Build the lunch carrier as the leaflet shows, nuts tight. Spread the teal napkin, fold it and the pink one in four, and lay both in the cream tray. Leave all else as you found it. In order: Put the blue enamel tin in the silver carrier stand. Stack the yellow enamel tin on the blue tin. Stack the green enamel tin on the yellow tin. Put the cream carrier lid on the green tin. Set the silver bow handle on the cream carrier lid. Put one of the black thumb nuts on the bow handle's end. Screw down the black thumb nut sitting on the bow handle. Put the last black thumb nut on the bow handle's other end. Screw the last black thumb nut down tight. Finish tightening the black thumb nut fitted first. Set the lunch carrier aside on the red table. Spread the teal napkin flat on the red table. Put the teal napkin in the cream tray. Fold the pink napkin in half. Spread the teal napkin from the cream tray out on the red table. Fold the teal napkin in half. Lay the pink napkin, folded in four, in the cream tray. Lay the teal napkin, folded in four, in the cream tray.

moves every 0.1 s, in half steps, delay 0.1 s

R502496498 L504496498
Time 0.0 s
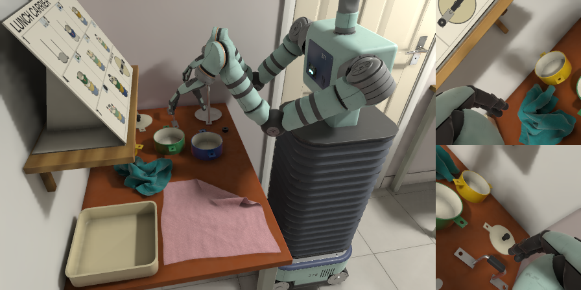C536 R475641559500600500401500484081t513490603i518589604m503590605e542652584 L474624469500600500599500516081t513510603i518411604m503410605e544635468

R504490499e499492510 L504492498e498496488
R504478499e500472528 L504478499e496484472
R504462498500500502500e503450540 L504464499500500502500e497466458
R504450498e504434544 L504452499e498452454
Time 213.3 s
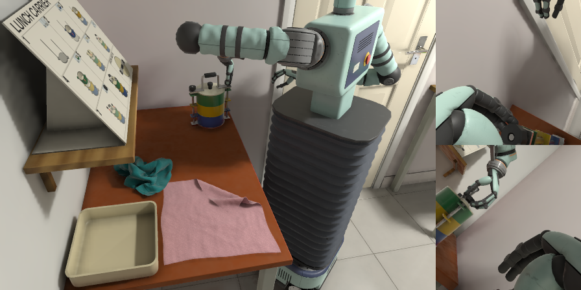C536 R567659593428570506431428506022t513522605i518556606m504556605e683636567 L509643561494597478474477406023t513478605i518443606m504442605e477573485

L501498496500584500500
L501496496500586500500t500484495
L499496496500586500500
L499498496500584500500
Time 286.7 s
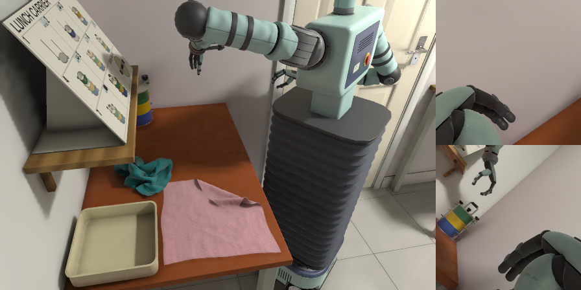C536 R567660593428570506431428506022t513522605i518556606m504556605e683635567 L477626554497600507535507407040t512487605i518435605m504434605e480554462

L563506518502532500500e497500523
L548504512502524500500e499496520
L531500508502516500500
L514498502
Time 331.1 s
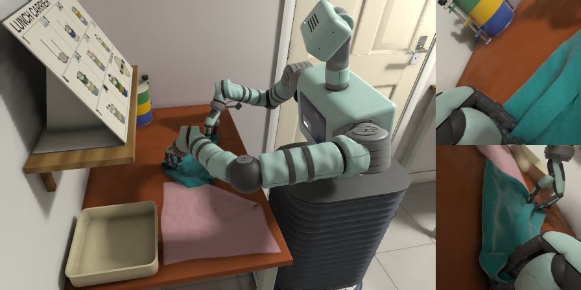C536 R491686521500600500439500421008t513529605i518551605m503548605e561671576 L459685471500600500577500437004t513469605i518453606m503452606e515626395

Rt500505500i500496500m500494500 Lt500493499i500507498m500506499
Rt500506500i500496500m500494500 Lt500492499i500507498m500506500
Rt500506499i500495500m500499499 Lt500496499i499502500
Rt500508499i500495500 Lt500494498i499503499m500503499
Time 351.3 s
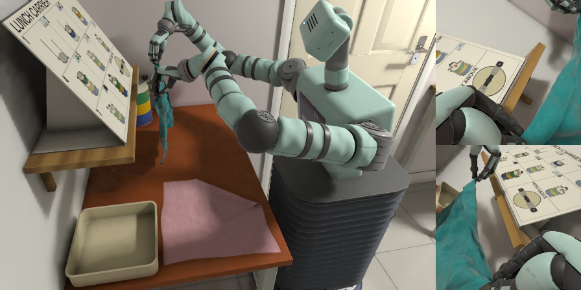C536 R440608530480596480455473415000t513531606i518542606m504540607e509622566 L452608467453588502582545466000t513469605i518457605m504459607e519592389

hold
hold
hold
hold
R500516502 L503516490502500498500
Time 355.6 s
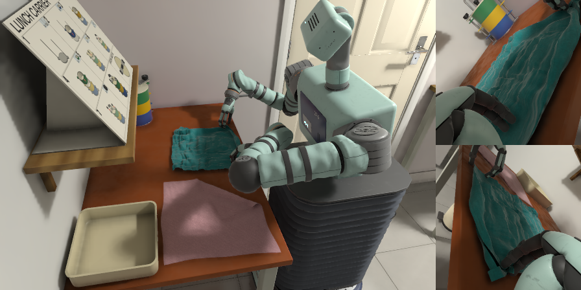C536 R507685544493599488452486414041t512513604i517567605m503566605e584677570 L520685475486599504593514467040t512487604i518434605m503436606e516631400

Rt500496500
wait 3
R502496500t500501500 L502496498
hold
R502494498t500502500 L502496500
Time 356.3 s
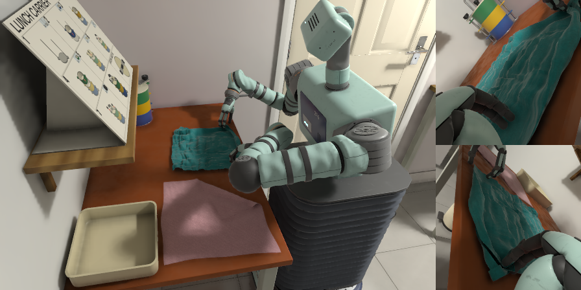C536 R507685544493599488452486414047t513508604i518568605m503568605e584677570 L520685475486599504593514467044t512489604i518432605m503432606e516631400

Rt500502500 L502494500
R504488498 L504488498
R504476499e495494509 L506476497
R506462499t500501500e492486517 L506462499
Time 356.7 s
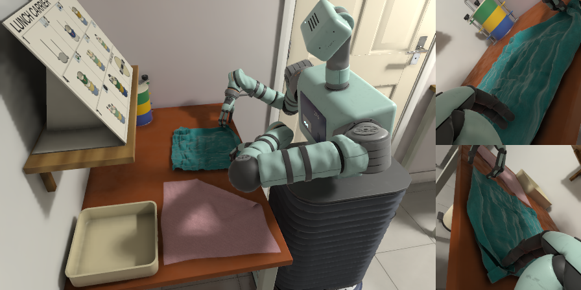C536 R508684544493599488452486414045t513510604i518568605m503568605e584676571 L521684475486599504593514467044t512489604i518432605m503432606e516630400

R508448499e492476529 L506450501
R508448501 L508448499
R506458499 L506458499
R504472498 L504472499
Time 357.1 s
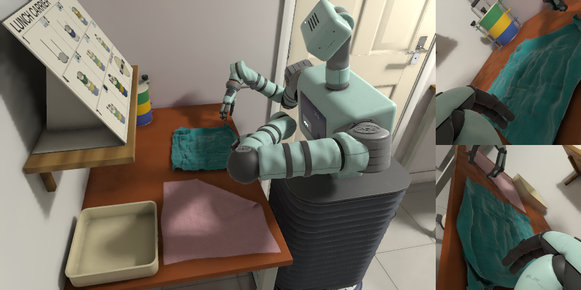C536 R509674544493599488452486414045t513510604i518568605m503568605e583671576 L522674475486599504593514467044t512489604i518432605m503432606e515624400

L504486499
hold
R502496500
hold
R494498497t500505500i500495500m500495500 L492498497500502500500t500495500i500505500m500505500
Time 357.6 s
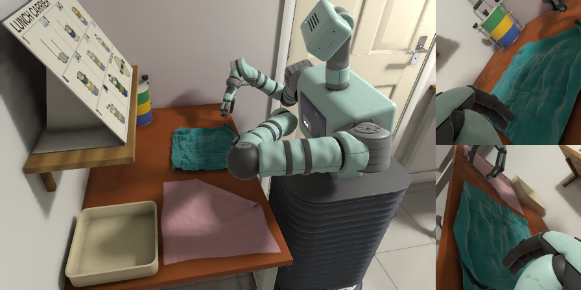C536 R509672544493599488452486414045t513510604i518568605m503568605e582669579 L522672476486599504593514467044t512489604i518432605m503432606e514621401

R479498495502502500500 L475500495500508498500i500503500m500502500
R461500493504504499500i500495500m500495500 L451500494499514496500t500497500i500502500m500502500
R440502489506506497500t500504500i500495500m500495500e436504500 L427502493498522496500i500501500m500501500
R428502487506508497500t500504500 L410504493498526496500t501495499i500504499m500503499
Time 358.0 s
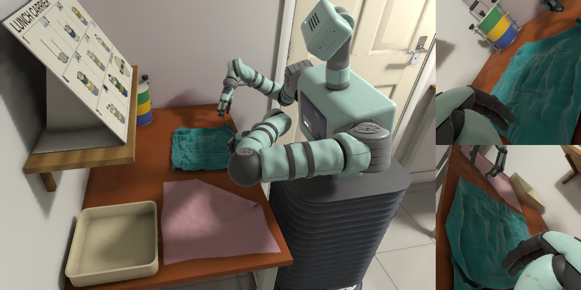C536 R504672544494599489450487414036t513515604i517563605m503563605e577669579 L516672475488599504591512462038t512485604i518435605m503435606e515623394

R420500486506506497500 L404502492498528496500t501500500i500501500m500501500
R418500486506506497500i500498500e416494491 L400502493497528494500t500496500i500503500m500502500e508492465
R420502488506508499500t500504499i500496499m500498499e419498482 L400502493497530494500t500501500i500499500m501500500e503488479
R420502488506508499500t499500500i500499500m500499500e421496480 L400502493498530496500i500501500m500501500
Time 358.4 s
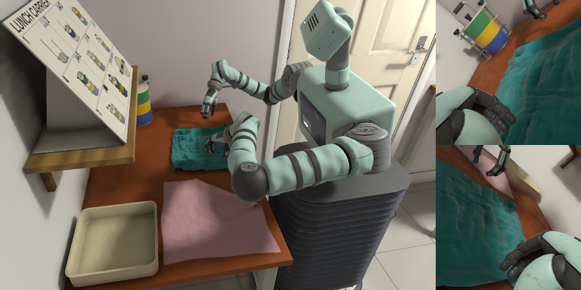C536 R486673541497600493446493416029t513518604i517560605m503560605e559668579 L495674474494600503582507443034t513484604i518437605m503437605e517623384

R420502486506508497500t499500500i500501500m501500500e420492476 L400502493498528496500t500501500i500499500
R422500486506508499500m500501501e424490471 L402502492498528496500
R426500487506506499500m500501500e431490468 L410502493498526496500
R440500487504504499500 L427500495499522496500
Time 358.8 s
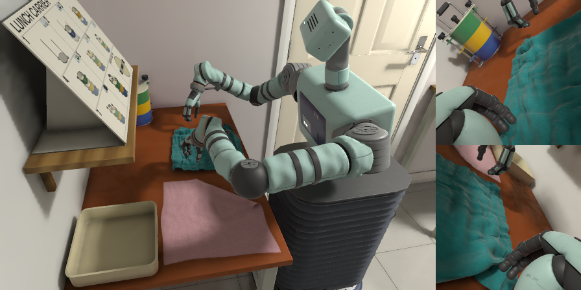C536 R468675539499600498441498419028t513519604i517559605m504559605e543666574 L473675472498600501568502426034t513484604i518437605m503437605e517621386

R459498491502504500500 L449498496500514498500
R477498495 L473498497500508500500
R494496497
L502498498
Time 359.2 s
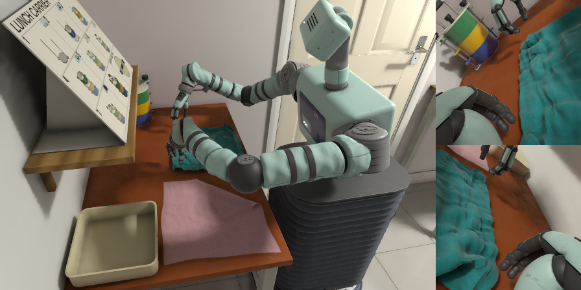C536 R458675537500600500439500421028t512519604i517560605m503560605e534664570 L460676471501600501558500419034t513484604i518437605m503437605e516623392

hold
hold
R502510498 L502510500
R502524498 L502524500498500500500
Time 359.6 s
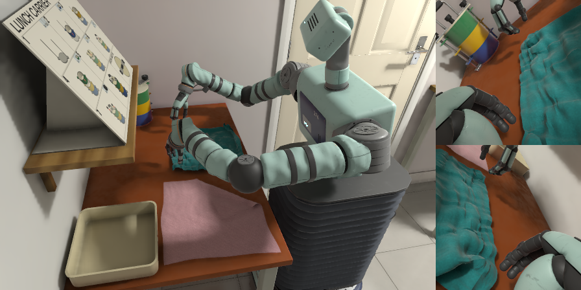C536 R458675537500600500439500421028t512519604i517560605m503560605e534664570 L460676471500600501558500419034t513484604i518437605m503437605e516624392

R502532498502500500500 L504532498
R502532498 L504530498
R502526500 L504526498500500502500
R504518499e502518484 L504520499
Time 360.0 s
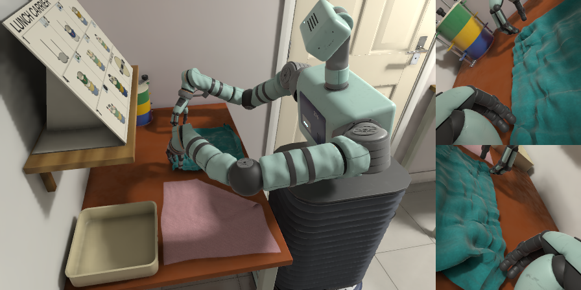C536 R458682537500600500439500421028t512519604i517560605m503560605e536667568 L460683471501600500558500419034t513484604i518437605m503437605e516628393

R504514498e502516486 L502514500
R502510498 L502510498
L504504498
R502500500
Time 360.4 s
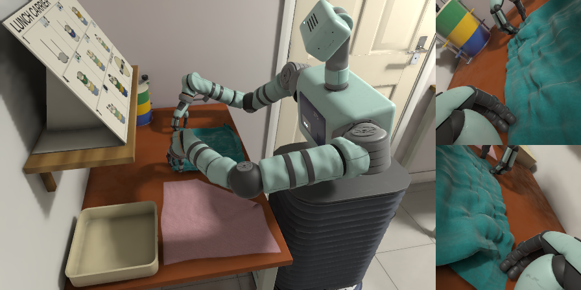C536 R458686537500600500439500421028t512519604i517559605m503560605e537670566 L460686471500600500558500419034t513484604i518437605m503438605e516630393

hold
L502502500i500501500
Rt500502500i500498500m500498500 Lt500498500i500502500m500502500
Rt500504500i500496500m500496500 Lt500496500i500504500m500504500
Lm500504500
Rt500504500i500496500m500496500 Lt500496500i500504500m500504500
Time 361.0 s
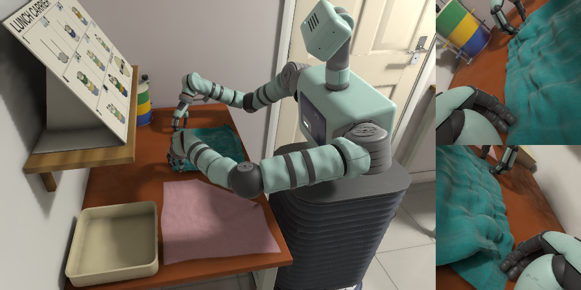C536 R458686537500600500439500421027t513519604i517559605m503559605e537670565 L460686471499600500558501419032t513483604i518438605m503439605e516630393

Rt500503500i500496500m500496500 Li500504500m500504500
Rt500503500m500496500 Lt500497500m500504500
Rt500503500i500496500m500496500 Lt500497500i500504500m500504500
Rt500503500i500496500m500496500 Lt500497500i500504500m500504500
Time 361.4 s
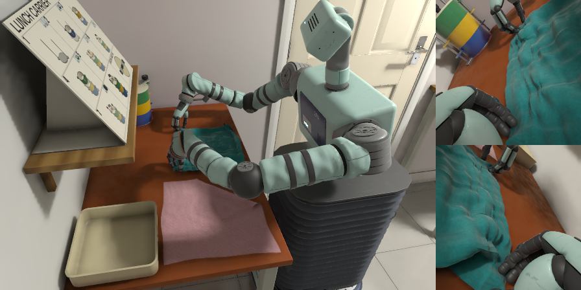C536 R458686537500600500439500421017t513524604i517554605m503553605e537670565 L460686471499600500558501419023t513479604i517442605m503444605e516630393

Rt500503500m500496500 Lt500497500m500504500
Rt500503500i500496500m500496500 Lt500496500i500503500m500504500
Rt500504500m500496500 Li500504500m500504500
Rt500504500i500497500m500495500 Lt500496500m500505500
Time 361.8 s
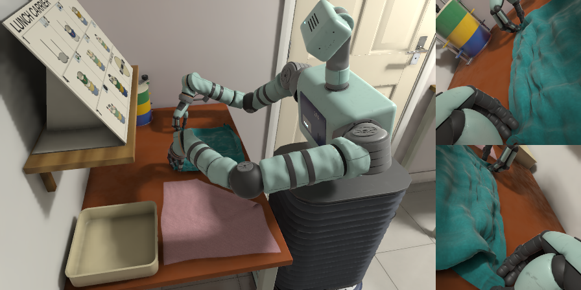C536 R458686537500600500439500421010t513527604i517550605m503550605e537670565 L460686471500600500558500419017t513476604i517446605m503448605e516630394

R502500500t500504500i500496500 Lt500496500i500504500
Rt500504500m500495500 Lt500496500i500504500m500505500
Rt500504500i500496500m500501500 Lt500496500i500505500m500505500
Rt500504500i500496500 Lt500496500i500505500m500505500
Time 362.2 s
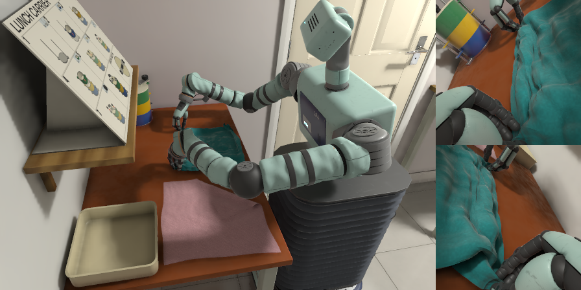C536 R458686536500600500439500421003t513531604i517546605m503546605e537670565 L460686471499600500558501419009t513472604i518448605m503452605e516630394

Rt499505500i500495500 Lt499496500i500506500m500506500
Rt500506500i500498500 Lt500496500m500506500
Rt500507500i500500499 Lt500495500i500501499m500506499
Rt500508499 Lt500494500m500504499
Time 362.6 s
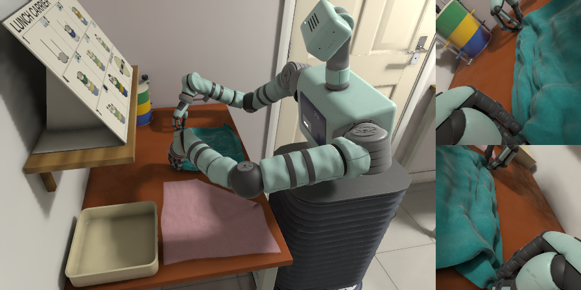C536 R458686537500600500439500421002t513532605i518544606m503549605e537670565 L460686471499600500558501419003t513470605i518451606m503457606e516630394

Rt500508497i500494498m500497499 Lt500496499i500505499m501503499
Rt501510497i499490498m500495499 Lt500492497i500507499m501504498
Lt500492497i500508499m501505498
hold
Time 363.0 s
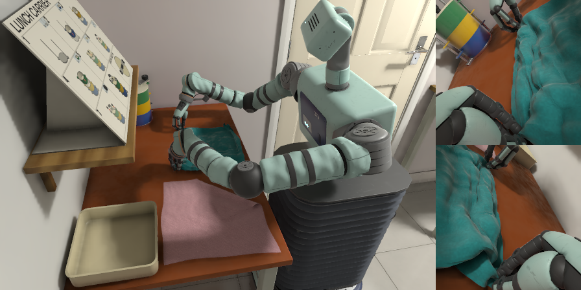C536 R458686537500600500439500421000t512534606i518545606m503549606e536670565 L460686471499600500558500419001t513469606i518455606m503458606e516630394

hold
hold
R496486501 L501486490
R488468500500498500500 L498468482
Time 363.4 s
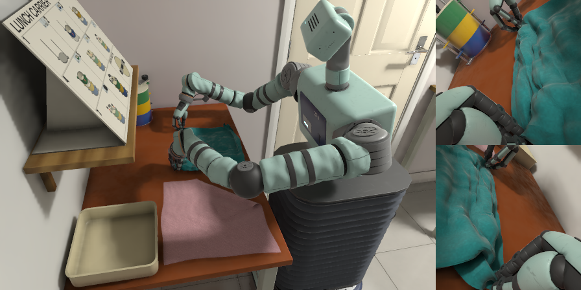C536 R458686536500600500439500421000t512533606i518544606m503548606e536670565 L460686471499600500558500419000t513469605i518457606m503458606e516630394

R479454497500496502500 L495454480
R473450495501496504500 L493450477500500502500t500493498
R463458491499496506500 L485460478499500504500i499505498
R450470488499496508500 L475474477499500506500
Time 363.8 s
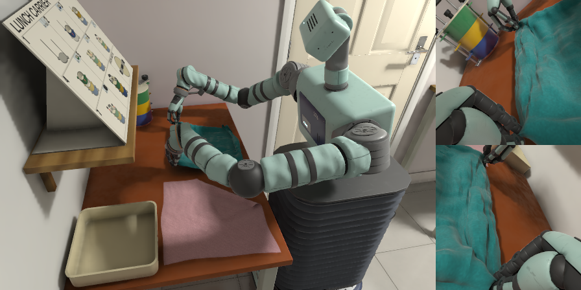C536 R452677536498600500441499419000t512534606i518544606m503545605e531664566 L458677467499600500558501419000t513466604i519455606m504461605e516626390

R444484487499496510500e451488460 L469484480499500510500
R442490485499496510500 L467490480497500510500
R452492486501496510500 L473494481497500508500
R465492490501498508500 L480494486499500508500
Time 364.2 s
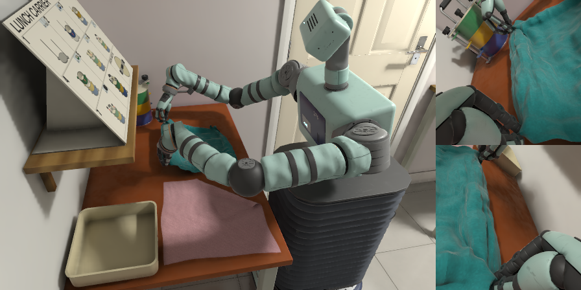C536 R441675533493600498444495417000t511534606i518544606m503544605e521661560 L452675463493600499558503419000t513466604i519453607m504461605e516624390

R481494494
L500496498
R504496498500500502500
Lm500499500
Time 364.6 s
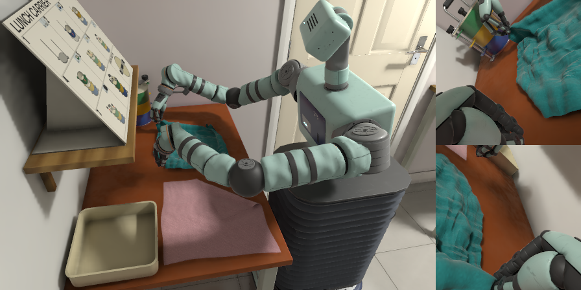C536 R435674532490599498445493417000t511534606i518544606m503544605e518659557 L448674462490599498558505419000t513465604i518457605m504461605e516625390

hold
R502500500 Lm500499499
R499512504 Lt500497499i499503499
R495524507
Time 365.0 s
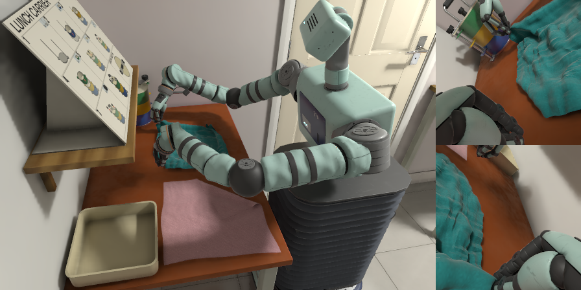C536 R435675532489599498445493417000t511534606i518544606m503544605e518660557 L448674462490599498558505419000t513465604i518457605m503460605e516625390

R493534509
R493538511 Li500503499
R495534509
R497526506
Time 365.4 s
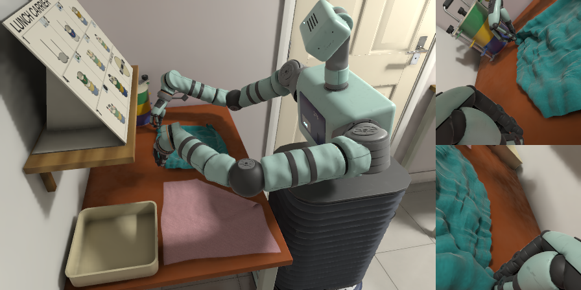C536 R433683534490599498445493417000t511534606i518544606m503544605e518661555 L448674462490599498558505419000t513465604i518457606m503459604e516625390

R501512504
hold
hold
R502498498
Lt500498499m500500501
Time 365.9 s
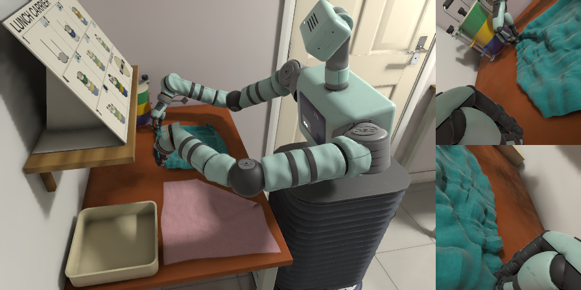C536 R433686535489599498445493417000t511534606i518544606m503544605e518662555 L448674462490599498558505419000t513465604i518457606m503459604e516625390

Rt502503498i500498499m500504500 Lt500506501i500494501m500491502
R502496500t502491500i500509501m500512501 Lt500523502i500482502m499475503
Rt502484499i500516500m500515500 Lt500533501i501469501m500466501
Rt502483499i500520500m500514501 Lt500530500i500475500m500474500
Rt501483498i500515499m500508500 Li500480498m501484498
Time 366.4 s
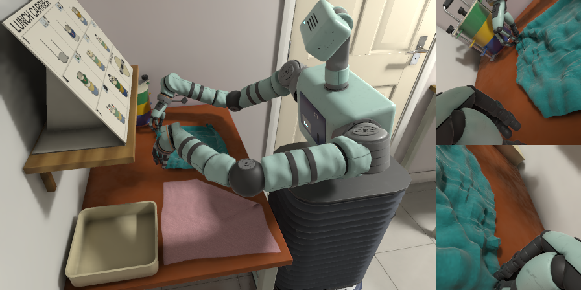C536 R433686535489599498445493417009t512529605i518548607m503553605e518662555 L448674462490599498558505419028t513481606i518442607m503439608e516625390

Rt501487498i500507498 Li499490498m500492498
Ri500502499 Lt500503499
R504496498t501495499
Rt500502501
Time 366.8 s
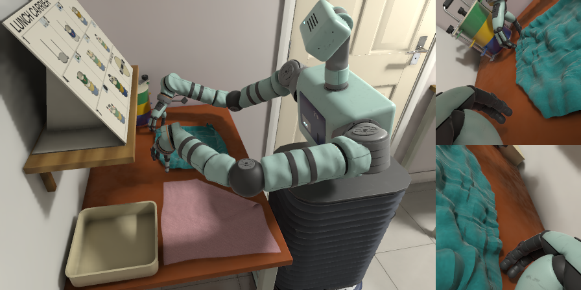C536 R433686535490599498445493417036t513513603i518561605m503561605e518662555 L448674462490599498558505419065t513500605i518422606m503423605e516625390

Rt500505501
hold
Rt499504501
Rt499503501
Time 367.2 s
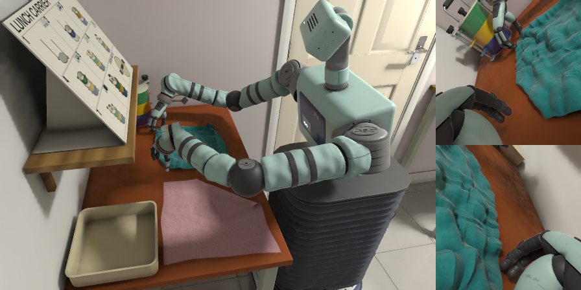C536 R433686535489599498445493417034t513515604i518562605m503561605e518662555 L448674462490599498558505419066t513500605i518422605m503422605e516625390

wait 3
R502496498
hold
R502494500
R504492499
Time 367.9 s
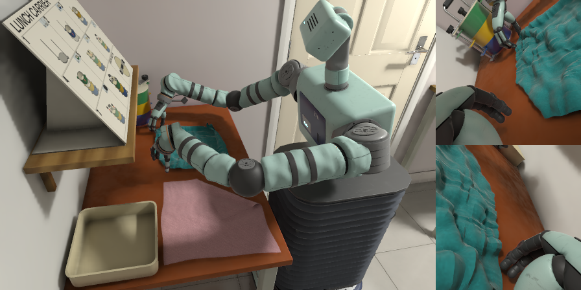C536 R433686535490599498445493417031t512518605i518562605m503561605e518662555 L448674462490599498558505419066t513500605i518422605m503422605e516625390

R506480497
R507466495t500499500
R511450491e492490501 L501496496
R520444481 L499498494502498500500
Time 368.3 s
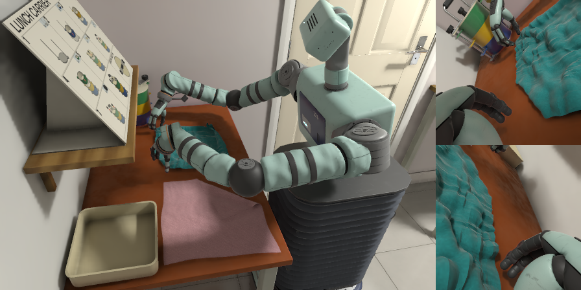C536 R433682535489599498445493417031t512518605i518562605m503561605e518661556 L448674462490599498558505419066t513500605i518422605m503422605e516625390

R535458457499498496500 L490498487504494501500
R550476433501498494500 L483496480506490503500
R559484422501498494500 L479496476508488503500
R560488420499496494500e513522490 L477498475510488503500
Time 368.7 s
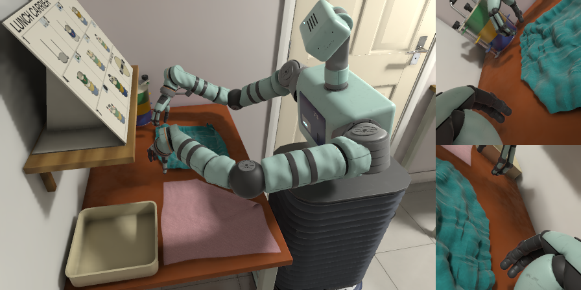C536 R440674526491600499445495416032t512517605i518562605m503561605e520662557 L446674459489599501561507421066t513500605i518422605m503422605e516626389

R560490420499496494500 L477498475510488503500
R560492418499496494500 L477496475508488503500
R560492418499496494500 L479496475508488503500
R558492420501496494500e498510482 L479498476508490503500
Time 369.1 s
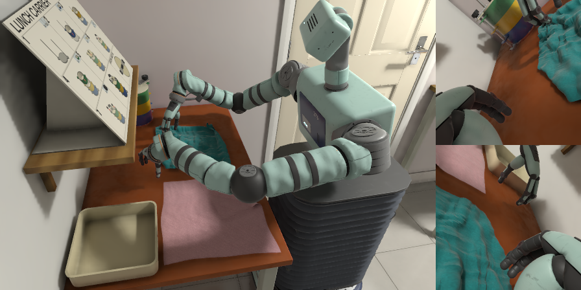C536 R453672509495600500447497415032t512517605i518562605m503561605e523666556 L440674454487599507568514428066t513500605i518422605m503422605e517627387

R555492424e493508479 L479496478508490503500
R550490431499498496500e492506481 L483496480508490501500
R538492451499498494500e492502483 L488496483506492501500
R524494469 L493498489504494501500
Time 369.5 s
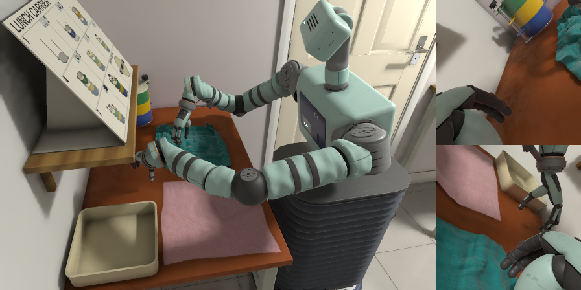C536 R465671493498600501449500414032t512517605i518562605m503561605e522667553 L435674450485598512573519434066t513500605i518422605m503422605e517629386

R514496484
hold
hold
hold
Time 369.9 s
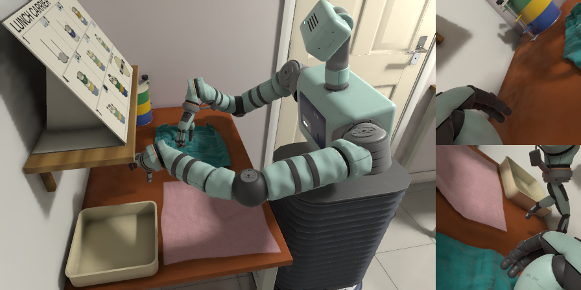C536 R468671489500600500449500414032t512517605i518562605m503561605e522667552 L433675448484598513575521437066t513500605i518422605m503422605e518629386

R502496498
hold
L504494499
hold
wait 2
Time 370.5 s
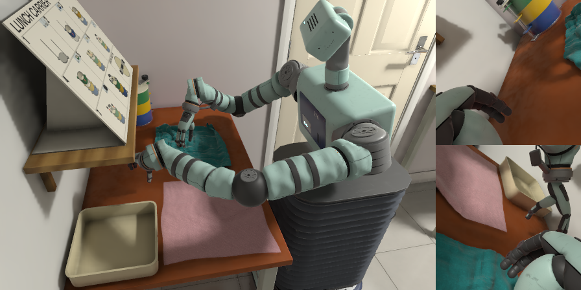C536 R468671489500600500449500414032t512517605i518562605m503561605e521667552 L433674449484598513575521437066t513500605i518422605m503422605e518629386

B500500496
B500500485
B500500469
B500500454
B500500443
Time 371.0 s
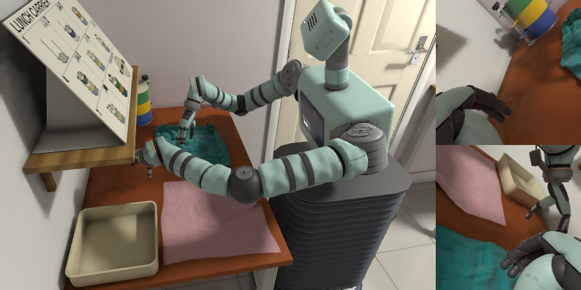C536 R470671495500600501445500416032t512517605i518562605m503561605e526667556 L433674456485598514571521433066t513500605i518422605m503422605e514629390

L504496501 B500500435
B500500432
B500500433
B500500438
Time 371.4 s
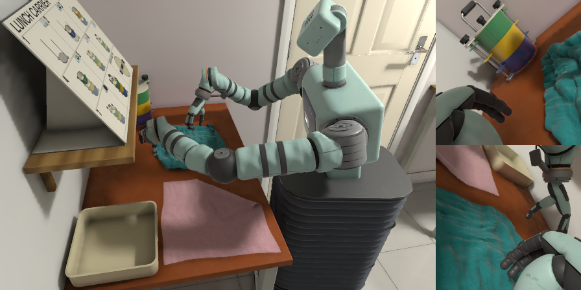C536 R477671520500600500430500428032t512517605i518562605m503561605e544667569 L434674489488598517558520421066t513500605i518422605m503422605e501629409

B500500448
B500500461
B500500476
hold
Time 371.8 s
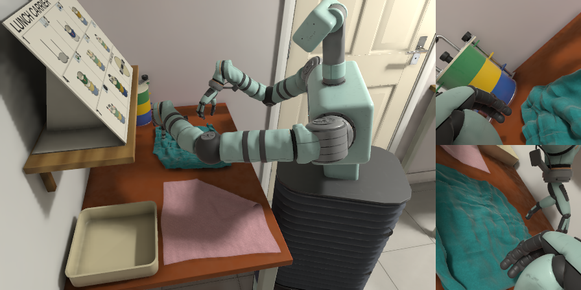C536 R488671540500600500420500441032t512517605i518562605m503561605e561667577 L440674516491598518544520413066t513500605i518422605m503422605e493629426

hold
R500502498t500502500m500499500 L499500504502496502500t500499500i500501500m500501500 B500500500
R498508500t500504500i500496500m500496500 L496506515504490503500t500495500i500505500m500505500
R494516503 L493510523507484505500
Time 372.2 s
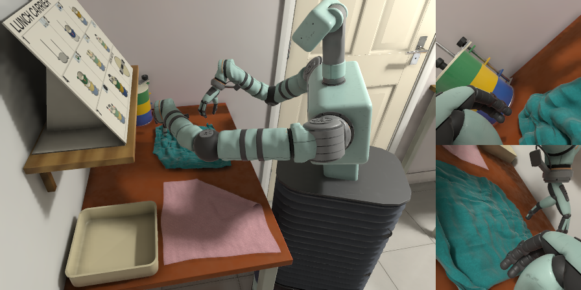C536 R489671541500600500419500442032t512517605i518562605m503561605e563667577 L440675519490598519544521413066t513500605i518422605m503422605e493629428

R492520503t500501500i500498500m500499500 L490514530511478507500t500495500i500505500m500505500
R492522501t501506499i500498500m500499500 L488516532511478507500t500495500i500505500m500505500
R492522501t500501500 L488516532511478507500t500495500i500505500m500505500
R494520499t500504499m500498500 L491512525509482507500i500505500m500505500
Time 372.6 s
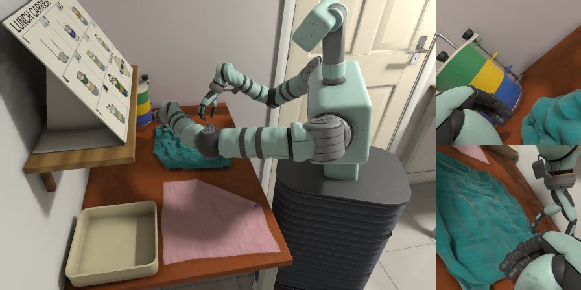C536 R487676542500600500419500442025t512521605i518559605m503558605e564670575 L437678526484596523554528421054t513494605i518428605m503427605e494631435

R496520501t500499500m500499500 L496508517507488505500t500496500i500505500m500505500
R498518498 L501506506t500496500i500505500m500505500
R500516498e502514484 L502504500t500496500i500505500m500505500
R502514498 Lt500496500i500505500m500505500
